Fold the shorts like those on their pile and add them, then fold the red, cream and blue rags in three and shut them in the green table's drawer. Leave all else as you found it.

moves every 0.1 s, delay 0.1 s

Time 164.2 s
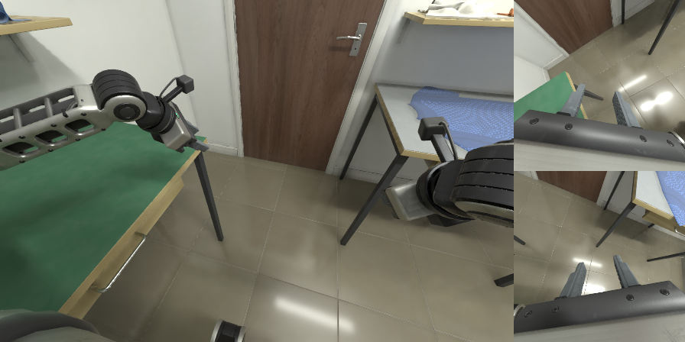C544 R571573310529577557590459510050e620546248 L463573356529577557553537424051e386543284 E514544

B544500500
B533500500
B521500500
B509500500
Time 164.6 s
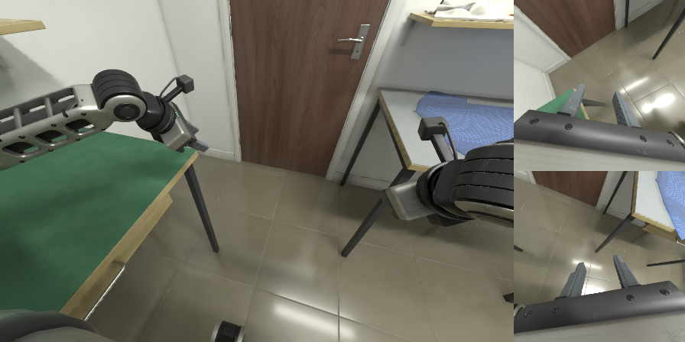C544 R571573310529577557591459510050e620546250 L463573356529577557553537424051e386543285 E514544

B502500503
B501500508
B503500515
B506500522
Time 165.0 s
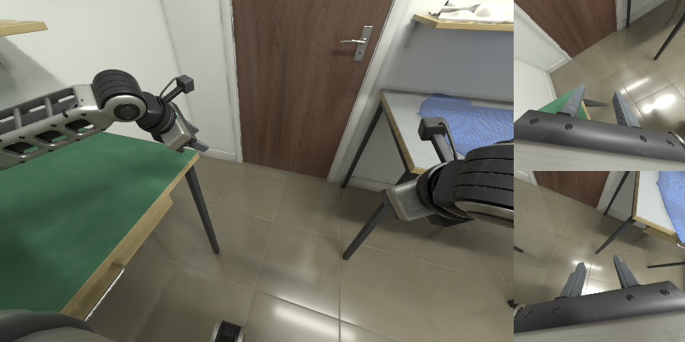C544 R571572310529577557590458510050e621546251 L463572356529577557553537424051e387543287 E514544

B508500529
L499500500 B509500535
R499500501 B510500541
B511500547
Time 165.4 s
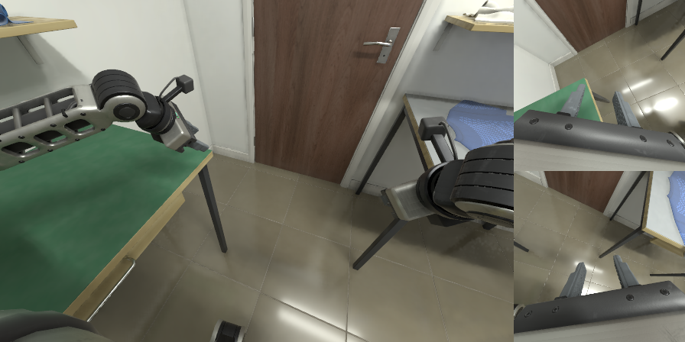C544 R571573310529577557590459510050e621546249 L463572356529577557553537424051e388543288 E514544

B512501553
B514501558
L499501500 B515501563
B516501567
